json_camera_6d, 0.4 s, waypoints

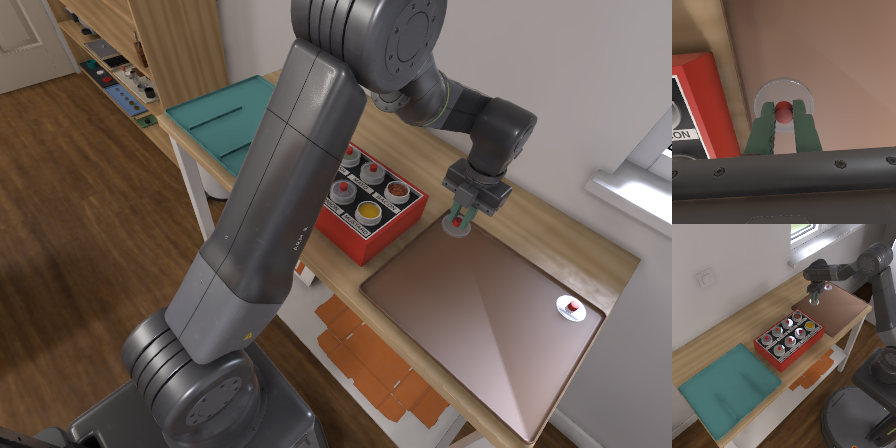R 254 -9 764, -7 64 77, 69 58 -42, 16. Base. Camera 689, 7 -64 -77
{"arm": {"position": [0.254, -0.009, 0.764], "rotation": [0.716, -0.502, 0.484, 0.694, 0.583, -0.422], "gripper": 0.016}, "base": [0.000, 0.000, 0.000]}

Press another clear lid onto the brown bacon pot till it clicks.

{"arm": {"position": [0.169, -0.098, 0.790], "rotation": [0.716, -0.503, 0.484, 0.694, 0.586, -0.418], "gripper": 0.008}, "base": [0.000, 0.000, 0.000]}
